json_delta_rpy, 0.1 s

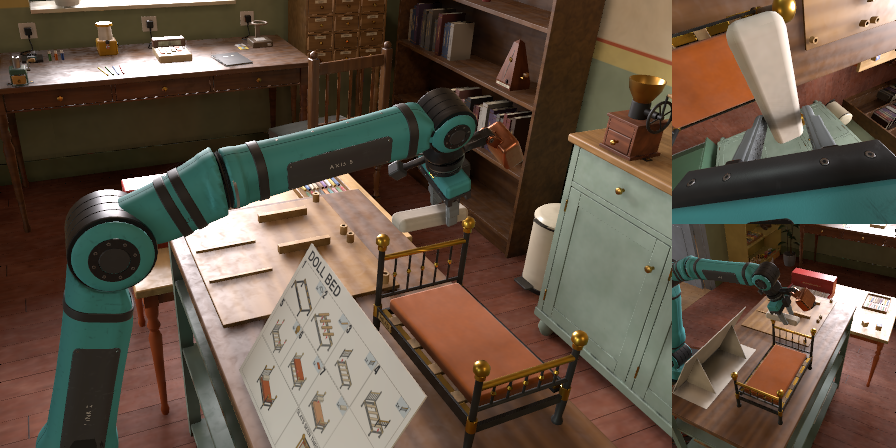R 792 -89 317, 33 22 -92, 15 95 28, 49. Base. Camera 13 -867 889, 49 72 -49, 83 -55 3

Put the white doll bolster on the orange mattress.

{"arm": {"position": {"x": 3.1, "y": -3.5, "z": -23.2}, "grip": 0.35}}
